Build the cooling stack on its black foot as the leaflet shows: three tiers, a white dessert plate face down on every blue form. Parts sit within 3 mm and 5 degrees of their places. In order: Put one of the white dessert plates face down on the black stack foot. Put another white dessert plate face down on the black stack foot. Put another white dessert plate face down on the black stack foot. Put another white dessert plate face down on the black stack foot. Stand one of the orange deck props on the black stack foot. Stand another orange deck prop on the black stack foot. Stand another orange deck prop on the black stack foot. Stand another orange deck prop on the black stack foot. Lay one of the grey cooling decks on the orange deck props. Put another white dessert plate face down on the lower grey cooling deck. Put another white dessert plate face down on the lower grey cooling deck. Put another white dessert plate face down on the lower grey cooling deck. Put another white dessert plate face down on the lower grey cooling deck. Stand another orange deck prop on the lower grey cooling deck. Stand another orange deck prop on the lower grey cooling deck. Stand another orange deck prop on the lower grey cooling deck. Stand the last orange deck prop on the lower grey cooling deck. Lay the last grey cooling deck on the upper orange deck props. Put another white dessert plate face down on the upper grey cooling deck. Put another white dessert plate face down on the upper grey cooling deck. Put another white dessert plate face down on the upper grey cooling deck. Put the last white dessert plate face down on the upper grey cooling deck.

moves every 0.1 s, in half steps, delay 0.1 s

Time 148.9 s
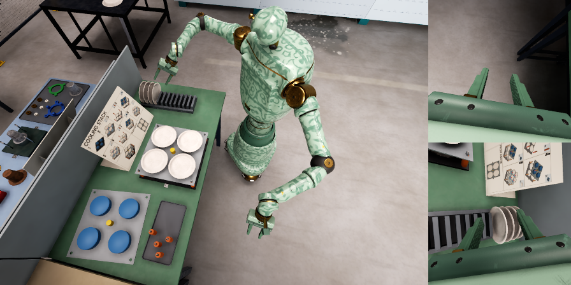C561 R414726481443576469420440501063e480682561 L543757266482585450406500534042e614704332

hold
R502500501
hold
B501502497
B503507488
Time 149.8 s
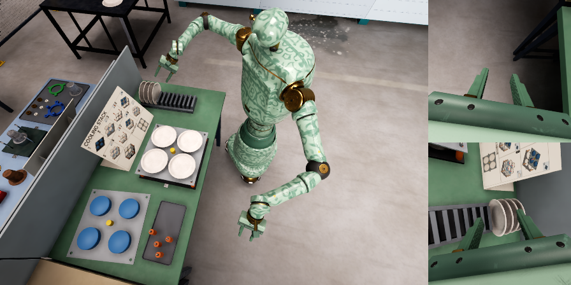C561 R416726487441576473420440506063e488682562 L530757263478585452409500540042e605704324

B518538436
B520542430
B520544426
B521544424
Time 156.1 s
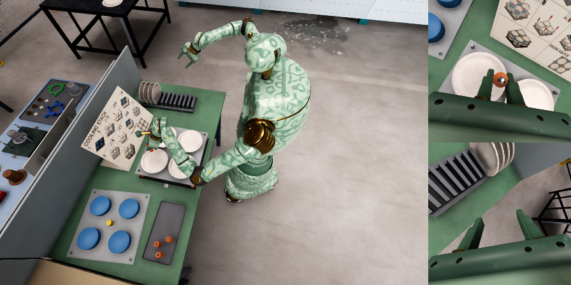C561 R446726522437577511436441549063e547682544 L408741376448585496493501600023e481719325

L492496607500520500500
L493500605502518501500
L493504605502518501500
L493508605500518500500e486478572
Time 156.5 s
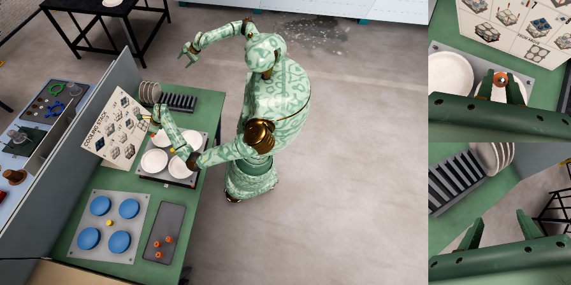C561 R446726522437577511436441549063e547682544 L406741403448585504509501600023e475716346

L493516602500518500500
L494524594502516501500
L496530572502510501500
L498530539502506501500
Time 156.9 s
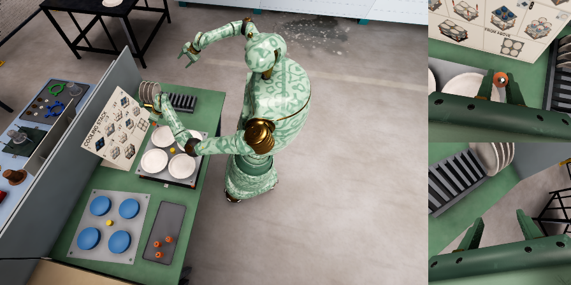C561 R446726522437577511436441549063e547682544 L404745422449586509519501598023e474713358

L499522514
hold
hold
hold
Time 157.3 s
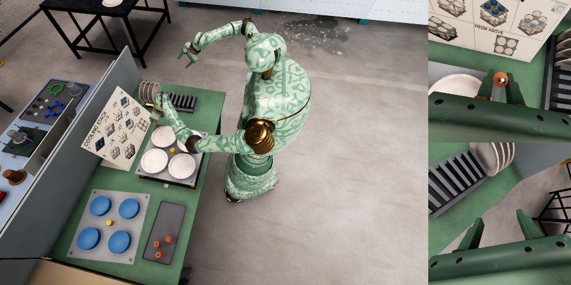C561 R446726522437577511436441549063e547682544 L404749425449585510521501598023e475713362

hold
hold
L501500498
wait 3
L507510498502500501500
L512520497502500504500
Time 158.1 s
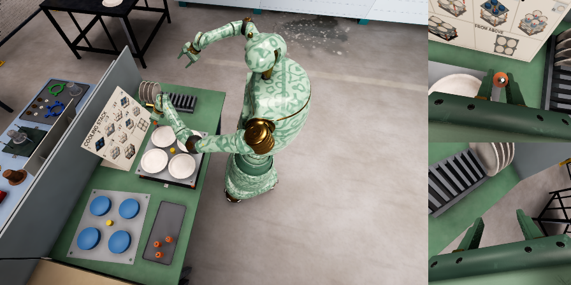C561 R446726522437577511436441549063e547682544 L404750425449585510521501598023e475713362

L511528496
L506528499
L503528500
L503522500
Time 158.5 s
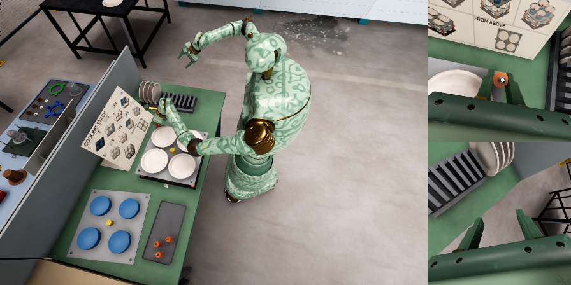C561 R446726522437577511436441549063e547682544 L406757424447584511521500598023e477717360

L503512500
hold
hold
L501500498500500500519
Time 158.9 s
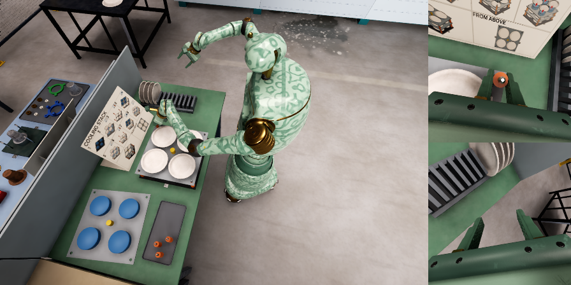C561 R446726522437577511436441549063e547682544 L406758424447584511521500598023e477718360

hold
hold
hold
L500490500
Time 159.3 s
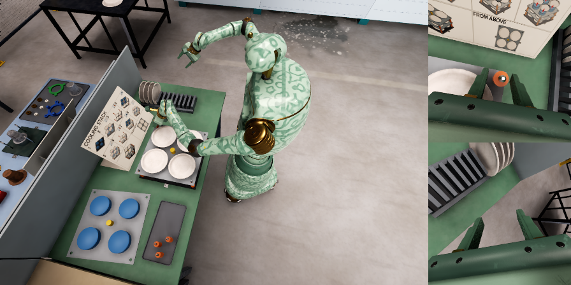C561 R446726522437577511436441549063e547682544 L406758424447584511521500598042e478718360

L500476500
L502450497
L503422492e484476491
L504408478e480472480
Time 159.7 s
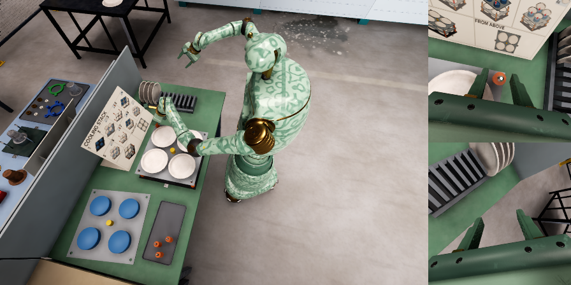C561 R446726522437577511436441549063e547682544 L406748424447584511521500598042e476715359

L508408456e484478465
L512418434500498500500
L517434415500496500500
L518454401498490499500
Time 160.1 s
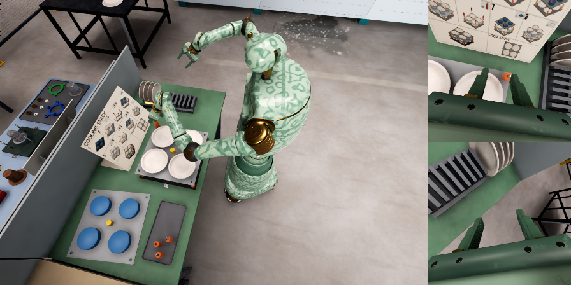C561 R446726522437577511436441549063e547682544 L409730410446584511520500598042e473712348

L519472392500478497500
L520484387500470497500
L521494386498466499500
L521502386500464500500
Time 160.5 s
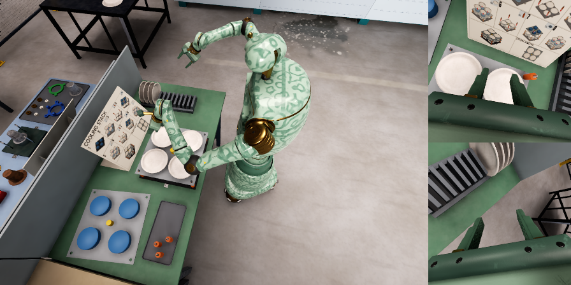C561 R446726522437577511436441549063e547682544 L413726387446584500500500600042e476714332

L521508386501464498500
L521512386500464497500
L521516386498464499500
L523520387498464499500
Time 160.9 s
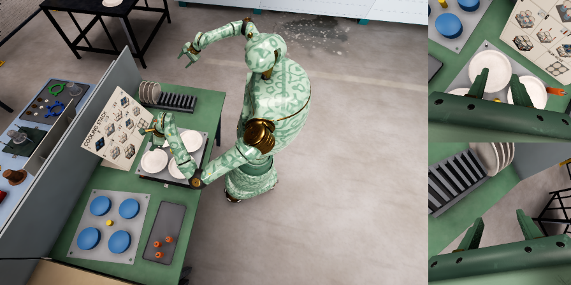C561 R446726522437577511436441549063e547682544 L417728365447584488477499597042e481715320

L523522387500464497500
L523522387500464497500
L525526388500464500500
L525528391500464500500
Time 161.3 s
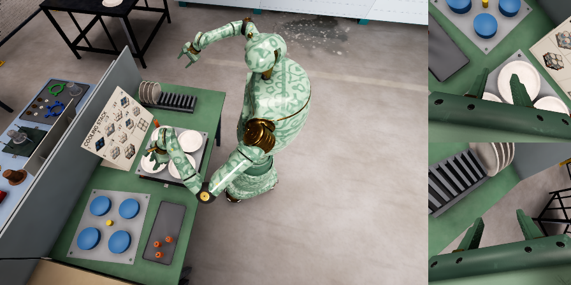C561 R446726522437577511436441549063e547682544 L422733340453584475452500588042e490713304

L525530391498464499500
L524530393498466499500
L524530393501466498500
L524532395501464498500e546486462
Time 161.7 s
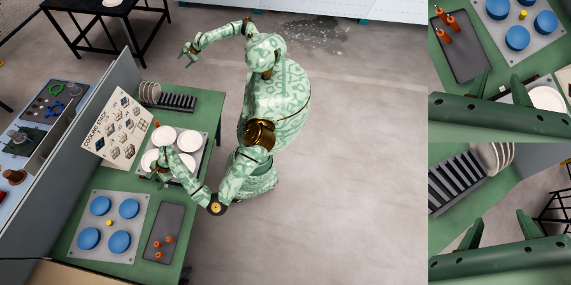C561 R446726522437577511436441549063e547682544 L428740313463585462428500570042e503709289

L524534395500464500500
L526536397500466500500
L526536397498466499500
L525536398498466499500
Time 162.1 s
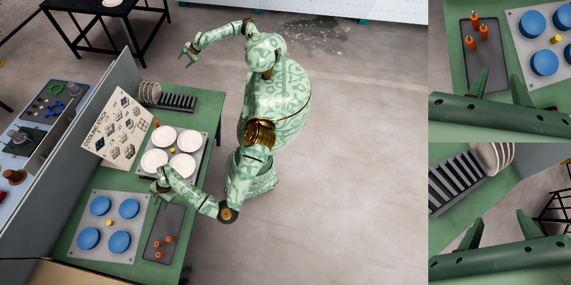C561 R446726522437577511436441549063e547682544 L434748290475585453412500548042e512705282

L523538400500466500500
L524538403500468500500
L525540408500472500500
L520534425500480500500
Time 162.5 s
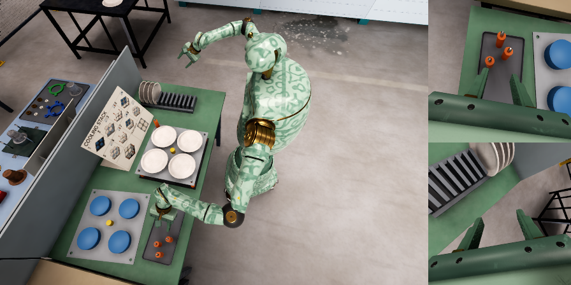C561 R446726522437577511436441549063e547682544 L438756271486585449404500527042e515703280

L513524450
L506514472
hold
hold
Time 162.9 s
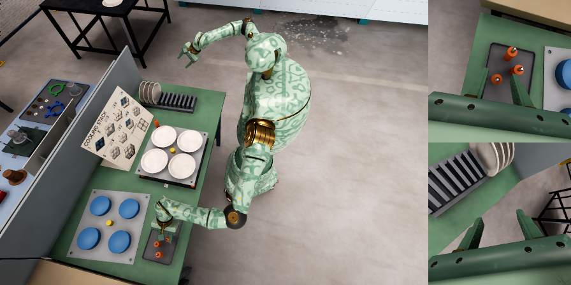C561 R446726522437577511436441549063e547682544 L441761261489585448402500521042e517702279

hold
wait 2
L500500500500498500500
L499500502
hold
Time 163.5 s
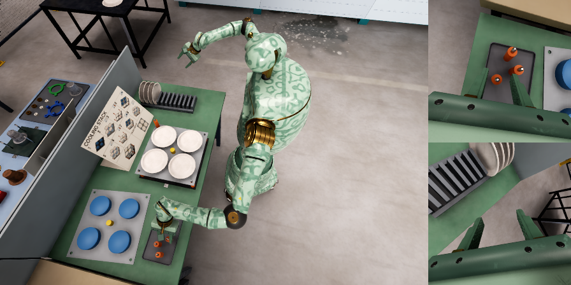C561 R446726522437577511436441549063e547682544 L441761261489585448402500521042e517703279

hold
hold
L502510501
L502522501
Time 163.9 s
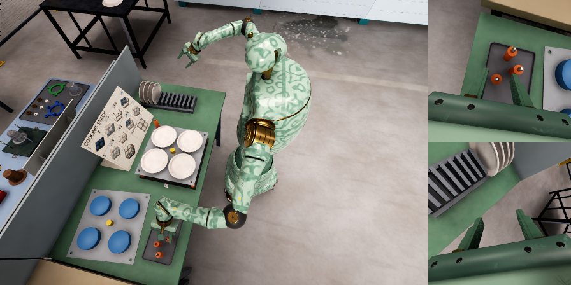C561 R446726522437577511436441549063e547682544 L441762261489585448402500521042e517703279

L501536498
L501546498
L502544501499502502500
L502538501
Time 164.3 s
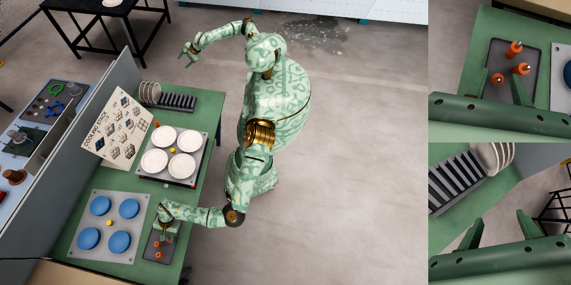C561 R446726522437577511436441549063e547682544 L441770261489585448402500521042e517706281

L501530498500500500500
L500524500
L500512500
hold
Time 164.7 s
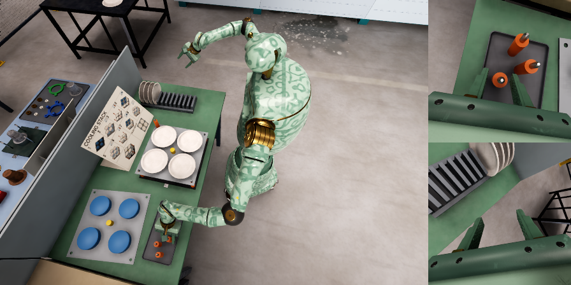C561 R446726522437577511436441549063e547682544 L441776261489585448402500521042e516710283

hold
L502498501500500500460
L502500501500500500460
L500500500500500500473
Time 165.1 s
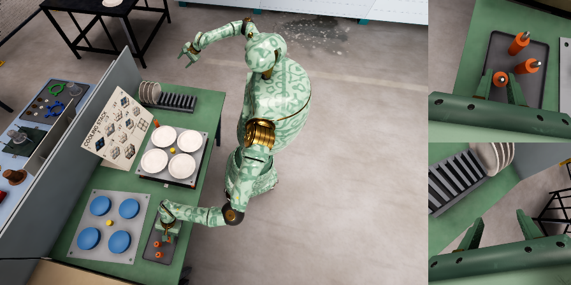C561 R446726522437577511436441549063e547682544 L441776261489585448402500521023e516710283

hold
L500498500
L500486500
L498472503
L484464528500506500500
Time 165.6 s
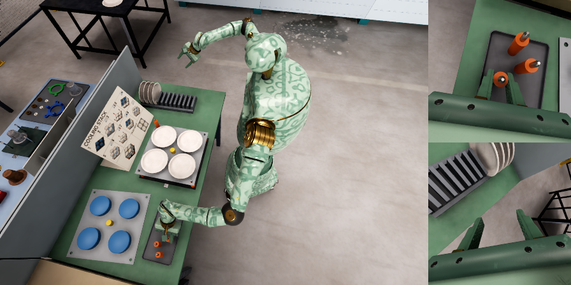C561 R446726522437577511436441549063e547682544 L441775261489585448402500521023e516710283

L468460556500512500500
L456464575500516500500
L450470583500522500500
L447472583500524500500
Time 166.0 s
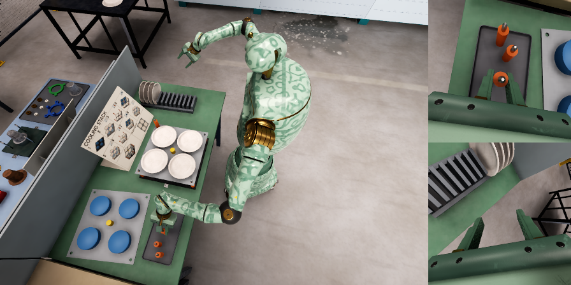C561 R446726522437577511436441549063e547682544 L434767272485585449404500529023e513711285

L447472586500524500500
L449474587500524500500
L449474587500524500500
L447476586499524502500
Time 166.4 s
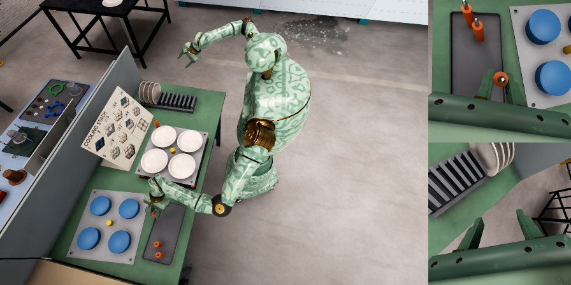C561 R446726522437577511436441549063e547682544 L423762291476585453411501546023e504715293

L447476586499524502500
L448476588500524500500
L448476588500524500500
L448478588500524500500
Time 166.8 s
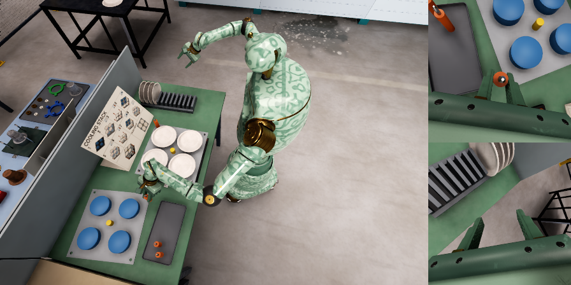C561 R446726522437577511436441549063e547682544 L409756313467585459423501563023e491718307

L449478587502526501500
L449478587502526501500
L451480588500524500500
L453482585500522500500e460478555
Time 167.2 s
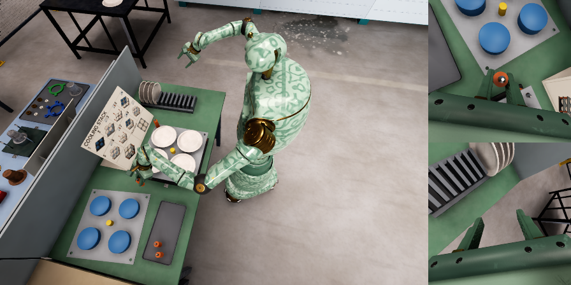C561 R446726522437577511436441549063e547682544 L398752332461585466436501577023e481716320

L456484577500518503500
L468490556502512501500
L482496534
L492498514
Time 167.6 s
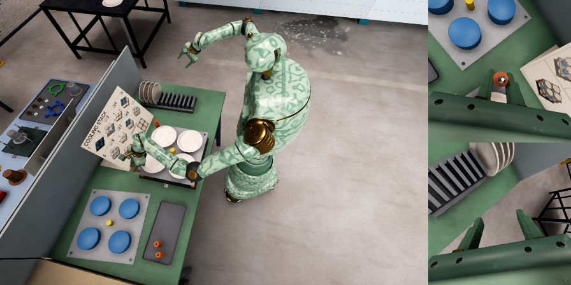C561 R446726522437577511436441549063e547682544 L389749347457585471445501584023e476712330

hold
hold
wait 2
L503500500
hold
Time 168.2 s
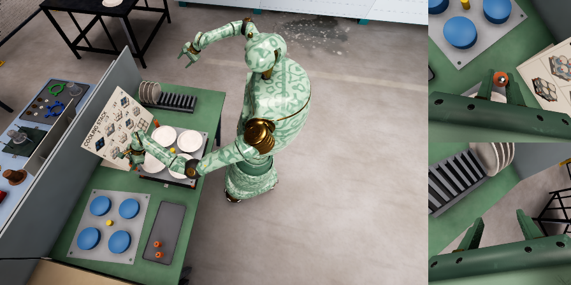C561 R446726522437577511436441549063e547682544 L388749348457585471445501584023e475712331

hold
hold
L507510500
L510522503
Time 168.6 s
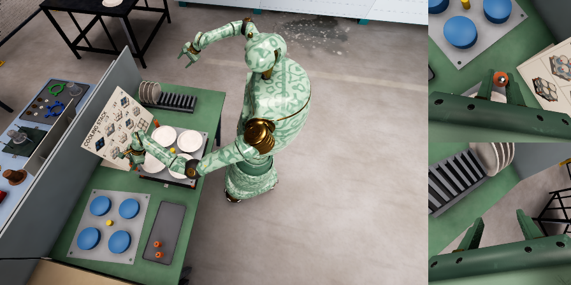C561 R446726522437577511436441549063e547682544 L389749348457585471445501584023e476712330

L509528502
L506530502
L503526502
L502522501
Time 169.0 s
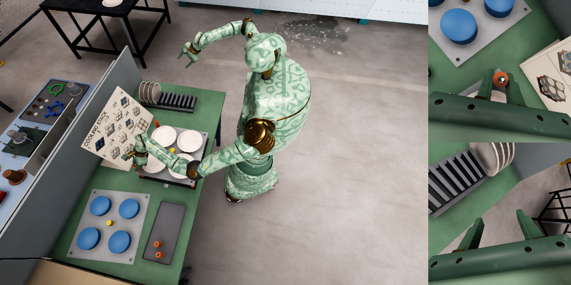C561 R446726522437577511436441549063e547682544 L390756349457585471445501584023e477715330

L503514500
hold
L503500500500500500500
hold
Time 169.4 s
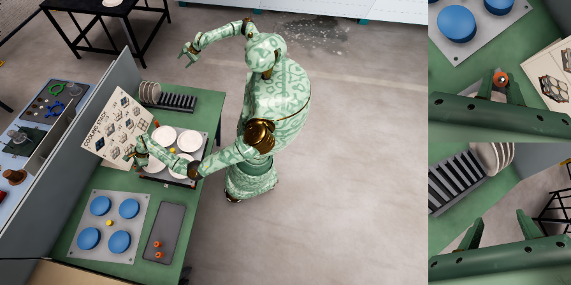C561 R446726522437577511436441549063e547682544 L390758349456585471445500584023e478716330

hold
L501500498501500498519
hold
L501498498500500500500
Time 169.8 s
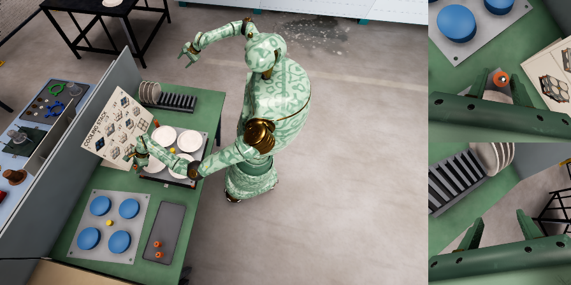C561 R446726522437577511436441549063e547682544 L390758348456585471445500584042e478716330

hold
L502496501
L500484500
L500468500
L504442495
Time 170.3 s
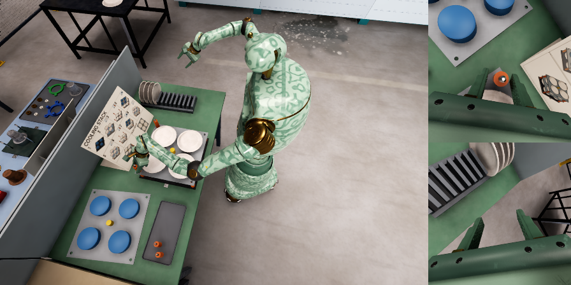C561 R446726522437577511436441549063e547682544 L390756348456585471445500584042e477715330

L506420485501500498500
L515418461502500497500e497474465
L524428438501500496500e507476448
L532452419502500494500
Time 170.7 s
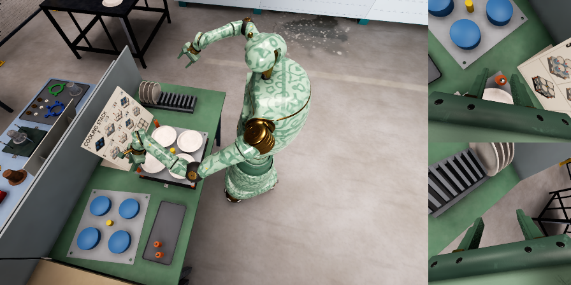C561 R446726522437577511436441549063e547682544 L392742345457586472445500584042e477711326

L536474407505498494500
L539494402504498495500
L539504402502500494500
L538514403502500494500
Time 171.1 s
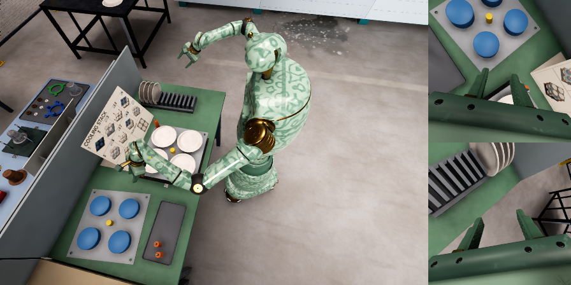C561 R446726522437577511436441549063e547682544 L400736323460588474445500584042e486710307

L538520403504500495500
L538524403504500495500
L539526406502500494500
L537530408502500494500
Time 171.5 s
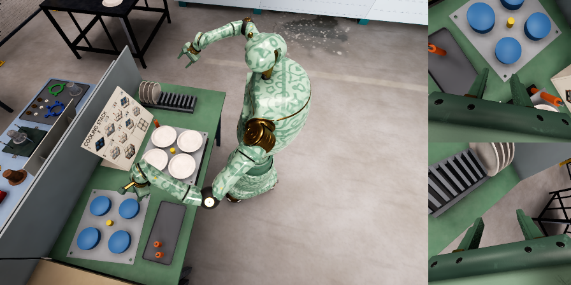C561 R446726522437577511436441549063e547682544 L408739304463590476446500584042e494709296

L537534408504500495500
L537536408504500495500
L536538409504500495500
L537540412504500495500
